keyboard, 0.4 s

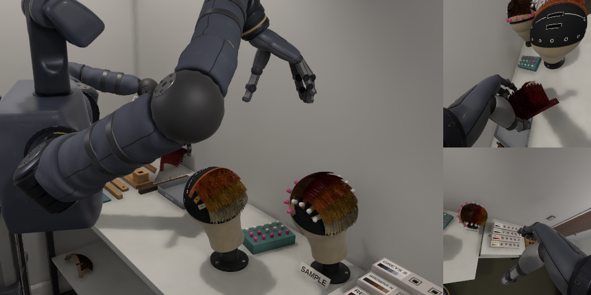R 115 231 896, 0 100 0, 98 0 21, 96, tips 15 -12 123, 21 106 124, 4 106 125, -13 107 122, -28 104 102. L -136 574 1455, -5 100 5, -99 -6 15, 53, tips 15 -1 125, 15 -93 126, 6 -45 63, -10 -43 56, -22 -42 51. Base. Camera 849, 1 36 93, 100 -3 0

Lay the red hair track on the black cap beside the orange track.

L> d38 r49 s70 i2 e13 l5 x15
